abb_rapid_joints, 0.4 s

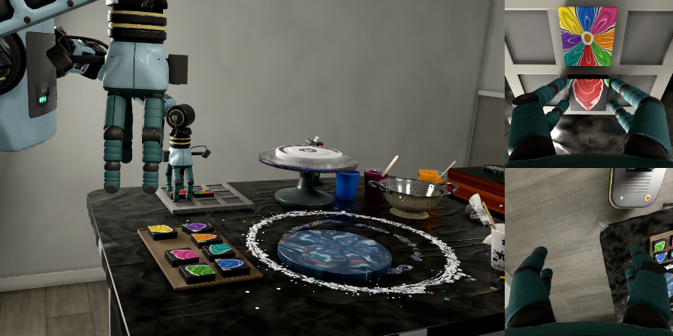R joints -57 80 84 121 99 -115 -67, 319 -428 308, 0 0 -100, 0 100 0, 112, tips 19 -66 131, 19 66 131, -19 66 131, -19 -66 131. L joints 69 87 -97 106 -100 63 -54, 368 439 27, 0 0 -100, 26 -96 0, 61, tips 19 38 131, 19 -39 131, -19 -39 131, -19 39 131. Torso joints 680. Base. Camera 365 -987 440, 15 96 -23, 99 -14 6
T_ROB_R: MoveAbsJ [-57.2,80.3,83.8,120.6,99.4,-115.2,-66.6], vmax, fine, tool0;
T_ROB_R: g_MoveTo 111.7;
T_ROB_R: Set_thumb [18.6,-65.9,131.2];
T_ROB_R: Set_index [18.6,65.7,131.2];
T_ROB_R: Set_middle [-18.6,65.7,131.2];
T_ROB_R: Set_ring [-18.6,-65.7,131.2];
T_ROB_L: MoveAbsJ [69.0,87.4,-97.5,106.0,-99.8,63.1,-53.7], vmax, fine, tool0;
T_ROB_L: g_MoveTo 61.0;
T_ROB_L: Set_thumb [18.6,38.4,130.6];
T_ROB_L: Set_index [18.6,-38.8,131.1];
T_ROB_L: Set_middle [-18.6,-38.6,131.2];
T_ROB_L: Set_ring [-18.6,39.2,130.9];
Set_torso [679.8];
Set_base [0.0,0.0,0.0];

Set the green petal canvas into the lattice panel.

T_ROB_L: MoveAbsJ [70.9,89.7,-95.0,109.3,-98.8,67.4,-53.4], vmax, fine, tool0;
T_ROB_L: g_MoveTo 61.8;
T_ROB_L: Set_thumb [18.6,38.9,130.7];
T_ROB_L: Set_index [18.6,-39.3,131.2];
T_ROB_L: Set_middle [-18.6,-39.2,131.2];
T_ROB_L: Set_ring [-18.6,38.9,130.9];
Set_base [-0.2,0.2,0.0];
